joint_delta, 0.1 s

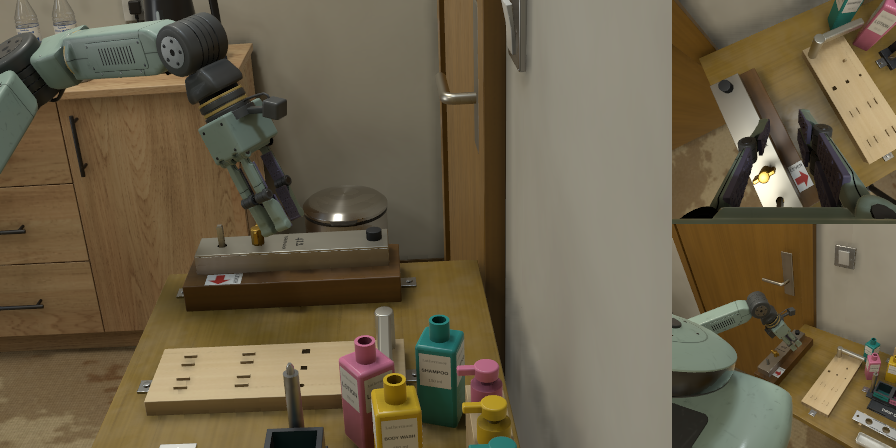R joints -79 105 69 125 70 72 -9, 659 8 141, 34 -30 -89, -66 -75 0, 36. Torso joints 552. Base. Camera 550 -1076 610, 15 90 -41, 98 -20 -8

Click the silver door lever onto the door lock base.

R612476521411471536667500
